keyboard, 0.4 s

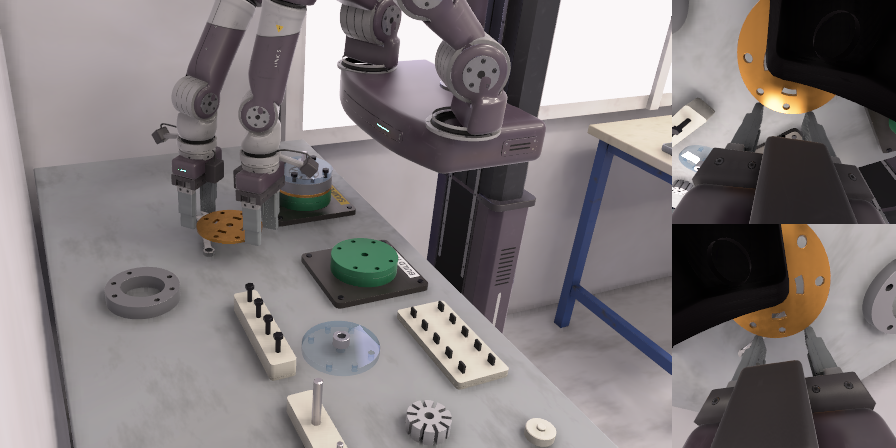R -222 611 1150, -2 100 1, -37 0 -93, 57. L -100 612 1101, 2 100 -2, 37 1 93, 57. Base. Camera 1527, 3 47 88, 100 -6 0

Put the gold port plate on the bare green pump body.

R> d1 x1 L> d1 x1 B -95 67 0.1
